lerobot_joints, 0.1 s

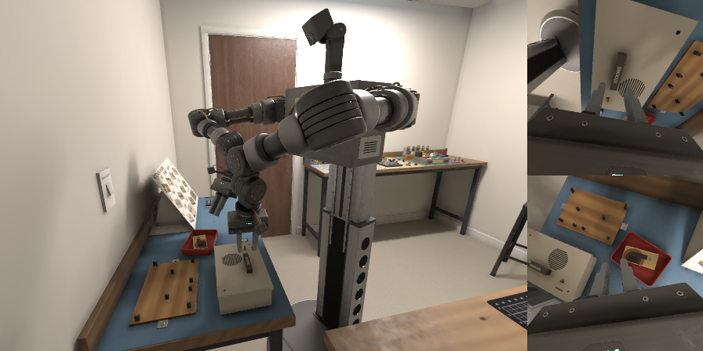R joints 83 25 -111 127 -69 -54 -8, 479 -142 155, 55 15 -82, 26 -97 0, 20. L joints 90 18 -116 102 -54 0 63, 468 87 124, -6 -20 -98, 94 -34 1, 34. Torso joints 887. Base. Camera 762 638 518, -52 -81 -27, -84 54 0
{"right_j1.pos": 83.3, "right_j2.pos": 25.5, "right_j3.pos": -110.9, "right_j4.pos": 127.1, "right_j5.pos": -69.2, "right_j6.pos": -53.8, "right_j7.pos": -8.2, "right_grip.pos": 18, "left_j1.pos": 89.9, "left_j2.pos": 17.7, "left_j3.pos": -115.9, "left_j4.pos": 101.9, "left_j5.pos": -53.8, "left_j6.pos": -0.4, "left_j7.pos": 62.9, "left_grip.pos": 31, "t1.pos": 886.9, "forward.pos": 0.0, "left.pos": 0.0, "turn_left.pos": 0.0}

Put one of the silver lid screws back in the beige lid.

{"right_j1.pos": 83.8, "right_j2.pos": 30.6, "right_j3.pos": -117.5, "right_j4.pos": 131.7, "right_j5.pos": -69.8, "right_j6.pos": -58.7, "right_j7.pos": -0.1, "right_grip.pos": 18, "left_j1.pos": 91.5, "left_j2.pos": 18.0, "left_j3.pos": -115.1, "left_j4.pos": 103.3, "left_j5.pos": -54.7, "left_j6.pos": 0.7, "left_j7.pos": 64.1, "left_grip.pos": 31, "t1.pos": 886.8, "forward.pos": 0.0, "left.pos": 0.0, "turn_left.pos": 0.0}
